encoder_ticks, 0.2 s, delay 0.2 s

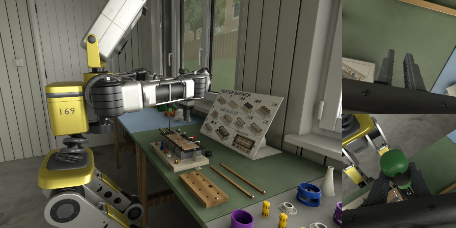R joints 93 -7 -85 47 143 -105 86, 369 114 233, -75 29 -59, 36 93 -1, 33. L joints 98 40 -108 73 -80 79 -147, 543 269 82, 0 -1 -100, -3 100 -1, 17. Torso joints 301. Base. Camera -6 -779 398, 38 89 -23, 92 -39 -1
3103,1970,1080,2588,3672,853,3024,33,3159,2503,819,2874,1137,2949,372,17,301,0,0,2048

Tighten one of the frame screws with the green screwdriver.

3090,2026,1086,2676,3671,935,3087,0,3159,2502,819,2873,1137,2949,371,17,301,0,0,2048
